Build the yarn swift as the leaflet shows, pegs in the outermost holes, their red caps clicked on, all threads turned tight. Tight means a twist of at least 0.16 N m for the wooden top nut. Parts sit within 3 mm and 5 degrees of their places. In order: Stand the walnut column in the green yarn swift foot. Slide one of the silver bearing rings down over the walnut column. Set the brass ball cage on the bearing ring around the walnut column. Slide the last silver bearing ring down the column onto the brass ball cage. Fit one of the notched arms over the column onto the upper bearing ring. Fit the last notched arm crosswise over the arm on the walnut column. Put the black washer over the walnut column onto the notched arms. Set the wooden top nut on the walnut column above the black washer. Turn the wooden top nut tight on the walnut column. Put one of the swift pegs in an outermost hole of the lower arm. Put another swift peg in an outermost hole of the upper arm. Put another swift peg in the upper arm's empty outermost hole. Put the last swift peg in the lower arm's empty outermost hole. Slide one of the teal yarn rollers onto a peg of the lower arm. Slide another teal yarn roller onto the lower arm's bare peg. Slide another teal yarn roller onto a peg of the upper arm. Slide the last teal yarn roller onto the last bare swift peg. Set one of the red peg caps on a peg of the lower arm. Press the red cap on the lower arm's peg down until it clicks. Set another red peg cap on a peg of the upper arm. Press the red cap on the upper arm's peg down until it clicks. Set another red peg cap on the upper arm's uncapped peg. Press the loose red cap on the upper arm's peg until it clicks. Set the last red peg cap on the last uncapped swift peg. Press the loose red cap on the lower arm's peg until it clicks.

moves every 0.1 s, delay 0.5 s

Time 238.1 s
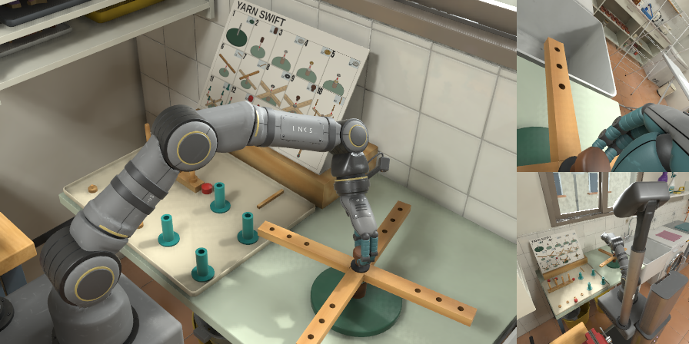C537 R549713468500600500519500402029t513518605i518561605m503560605e472645463

R499500501500431500500
R499500501500432500500
R500500501500435500500t500499500
R500499500500439499500
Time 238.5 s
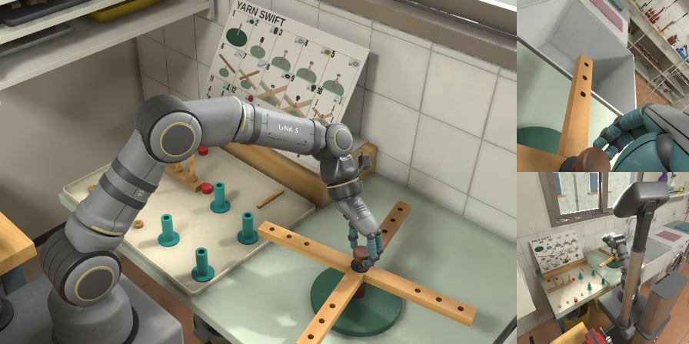C537 R549713468500600501563500422039t513514605i518566605m503566605e464636458

R501499499501443499500
R502498499501445499500e517508439
R503498499501444499500
R503496500502440499500
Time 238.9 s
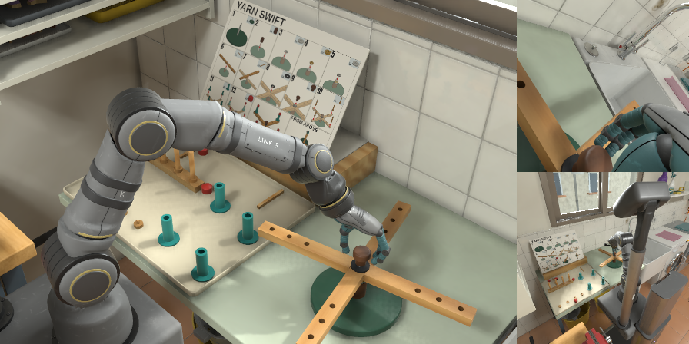C537 R549714469498600500599502484042t512512605i518567605m503567605e458629447

R503494500503436499500
R503493500504433500500
R503494499503431500500
R502496499503431500500
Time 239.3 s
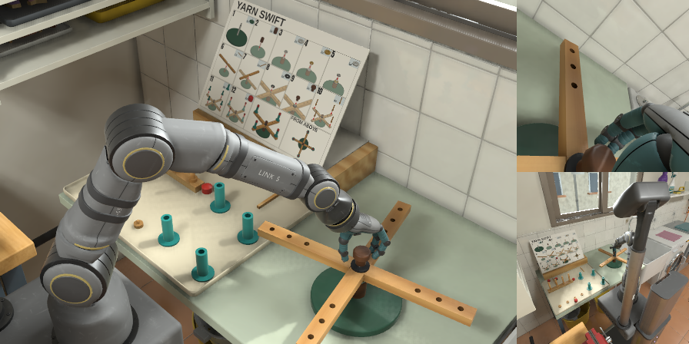C537 R548715469498600498590502543043t512512605i518567605m503567605e462630431

R501499498502433500500
R500501499501441501500
R500502499500452501500t500504500i500497500m500496500
R499502499500468501500t500505500i500495500m500495500
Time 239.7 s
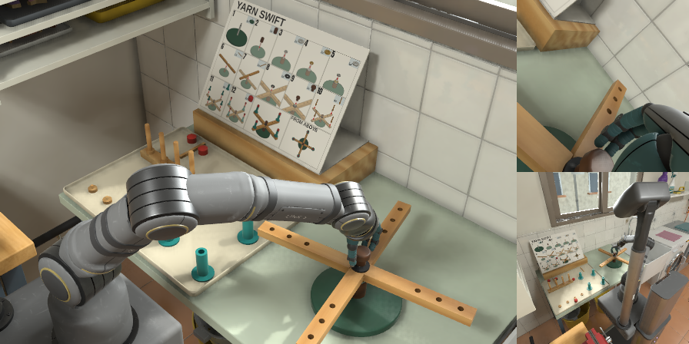C537 R549713469500600498543502590043t512512605i518567605m503567605e473643413

R499501500500481500500t500505500m500495500
R499500500500491500500t500505500i500495500m500495500
Rt500504500i500495500m500495500
Rt500504500i500495500m500495500
